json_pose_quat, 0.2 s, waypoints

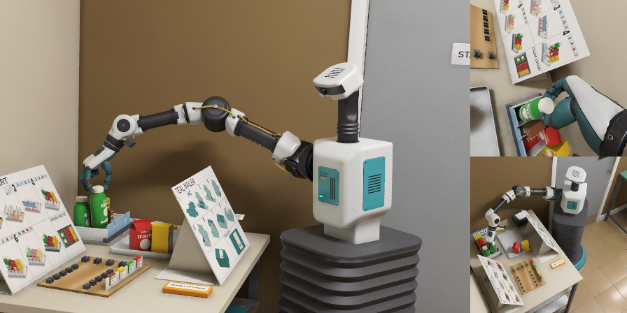R 561 -587 1045, -12 -12 -99, 99 -13 -10, 30, tips 15 23 124, 24 68 126, 6 69 125, -10 43 56, -22 42 51. Base. Camera 1442 1333 1470, -59 -79 -14, -80 59 5
{"arm": {"position": [0.561, -0.587, 1.045], "rotation": [0.006, 0.746, 0.661, -0.083], "gripper": 0.030, "thumb": [0.015, 0.023, 0.124], "index": [0.024, 0.068, 0.126], "middle": [0.006, 0.069, 0.125], "ring": [-0.010, 0.043, 0.056], "little": [-0.022, 0.042, 0.051]}, "base": [0.000, 0.000, 0.000]}

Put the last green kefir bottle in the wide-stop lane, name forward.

{"arm": {"position": [0.562, -0.586, 1.040], "gripper": 0.015, "thumb": [0.017, 0.043, 0.119], "index": [0.023, 0.058, 0.123], "middle": [0.006, 0.060, 0.122]}}
